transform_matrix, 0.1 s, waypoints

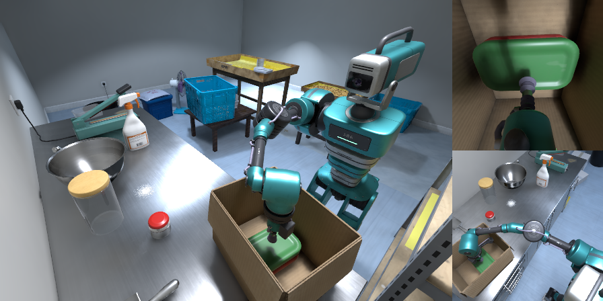R 535 43 92, 0 0 -100, -100 -3 0, 40. Camera 845 216 583, -54 -63 -55, -76 64 1
matrix: 0.027 -1.000 -0.004 0.535 -1.000 -0.027 0.004 0.043 -0.004 0.004 -1.000 0.092; gripper: 0.040

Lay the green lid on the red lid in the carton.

matrix: 0.033 -0.994 -0.106 0.499 -0.999 -0.037 0.031 0.030 -0.035 0.105 -0.994 0.239
